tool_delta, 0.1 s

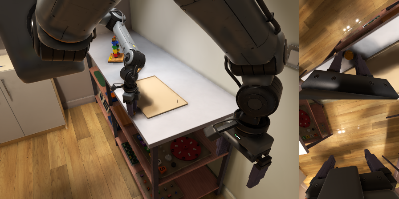R 201 427 328, 0 100 0, 43 0 -90, 94. L -110 660 865, 0 100 0, 33 0 94, 41. Base. Camera 686, -2 57 82, 100 3 0

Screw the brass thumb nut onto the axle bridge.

R500500500 L500500511500500500500 B500500500
